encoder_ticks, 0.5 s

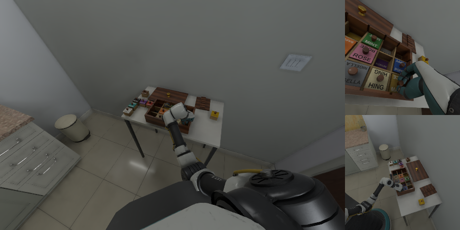R joints 21 -4 85 -33 -87 55, 509 -285 72, -4 3 -100, 53 -85 -5, 11, tips 15 34 124, 24 61 125, 6 59 126, -10 42 56, -22 41 51. Torso joints 447. Base. Camera 66 -31 699, 63 -23 -74, -35 -94 0
2286,2003,3013,1671,1058,2668,11,15,34,124,24,61,125,6,59,126,-10,42,56,-22,41,51,447,0,0,2048

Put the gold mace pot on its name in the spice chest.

2287,2002,3017,1670,1053,2665,16,15,32,124,24,62,125,6,62,126,-11,42,56,-21,41,51,447,0,0,2048
